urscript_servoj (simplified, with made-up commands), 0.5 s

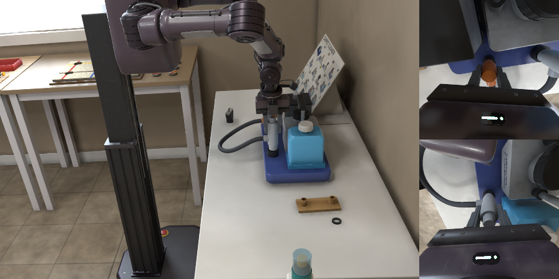R joints 96 18 -124 97 -57 1 77, 443 -71 149, 1 0 -100, 100 1 1, 35. L joints 85 19 -118 91 -60 -5 147, 443 70 111, 0 0 -100, -26 -97 0, 33. Torso joints 871. Base. Camera 365 -1418 872, -9 87 -49, 99 6 -8
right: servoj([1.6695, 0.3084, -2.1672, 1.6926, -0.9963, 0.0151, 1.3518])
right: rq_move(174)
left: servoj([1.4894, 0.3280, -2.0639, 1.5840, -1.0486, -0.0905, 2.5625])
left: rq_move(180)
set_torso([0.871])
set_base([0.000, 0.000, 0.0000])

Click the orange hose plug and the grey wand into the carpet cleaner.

right: servoj([1.6619, 0.2938, -2.1921, 1.6747, -0.9695, 0.0175, 1.3499])
right: rq_move(200)
left: servoj([1.4493, 0.3097, -2.0783, 1.5350, -1.0201, -0.1015, 2.5374])
left: rq_move(204)
set_base([0.000, 0.000, -0.0005])
